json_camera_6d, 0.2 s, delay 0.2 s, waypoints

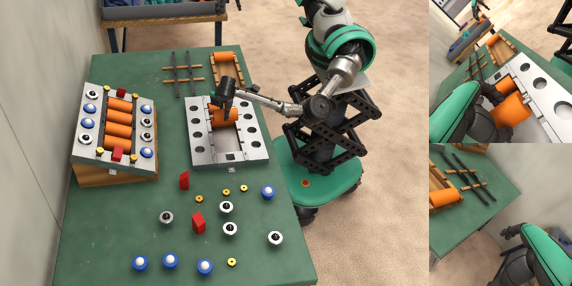R 74 -669 2008, 0 72 70, -92 26 -28, 96, tips 15 -12 123, 23 106 124, 6 106 125, -10 40 66, -21 39 59. L 39 -113 1492, -1 71 71, 12 70 -70, 42, tips 15 -18 124, 24 -75 125, 7 -75 125, -10 -43 56, -22 -42 51. Base. Camera 1061, 0 -72 -70
{"right": {"position": [0.074, -0.669, 2.008], "rotation": [0.382, 0.646, -0.661, -0.924, 0.264, -0.276], "gripper": 0.096, "thumb": [0.015, -0.012, 0.123], "index": [0.023, 0.106, 0.124], "middle": [0.006, 0.106, 0.125], "ring": [-0.010, 0.040, 0.066], "little": [-0.021, 0.039, 0.059]}, "left": {"position": [0.039, -0.113, 1.492], "rotation": [0.992, -0.084, 0.091, 0.124, 0.700, -0.703], "gripper": 0.042, "thumb": [0.015, -0.018, 0.124], "index": [0.024, -0.075, 0.125], "middle": [0.007, -0.075, 0.125], "ring": [-0.010, -0.043, 0.056], "little": [-0.022, -0.042, 0.051]}, "base": [0.000, 0.000, 0.000]}

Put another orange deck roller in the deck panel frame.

{"right": {"position": [0.074, -0.668, 2.008], "rotation": [0.382, 0.646, -0.661, -0.924, 0.264, -0.276], "gripper": 0.096, "thumb": [0.015, -0.012, 0.123], "index": [0.023, 0.106, 0.124], "middle": [0.005, 0.106, 0.125], "ring": [-0.010, 0.039, 0.067], "little": [-0.021, 0.039, 0.059]}, "left": {"position": [0.039, -0.082, 1.489], "rotation": [0.993, -0.083, 0.087, 0.120, 0.697, -0.707], "gripper": 0.028, "thumb": [0.017, -0.046, 0.116], "index": [0.023, -0.063, 0.123], "middle": [0.005, -0.061, 0.121], "ring": [-0.010, -0.043, 0.056], "little": [-0.021, -0.041, 0.051]}, "base": [0.000, 0.000, 0.000]}
